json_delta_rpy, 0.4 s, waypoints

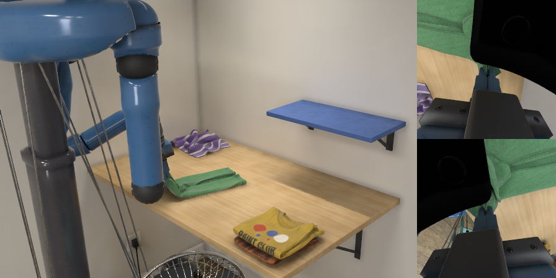R 295 0 106, 20 -6 -98, 94 -26 21, 3. L 327 118 106, 21 -6 -98, -94 26 -21, 6. Base. Camera -615 -1298 815, 61 71 -34, 75 -66 -4

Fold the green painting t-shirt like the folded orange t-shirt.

{"right": {"position": {"x": 52.5, "y": -16.0, "z": 20.2}, "rotation": {"roll": -1.0, "pitch": -2.4, "yaw": -0.4}, "grip": 0.00}, "left": {"position": {"x": 53.3, "y": -16.0, "z": 19.9}, "rotation": {"roll": -0.8, "pitch": -1.9, "yaw": 0.0}, "grip": 0.08}, "base": {"forward": 0.1, "left": 0.0, "turn_left": 0.0}}
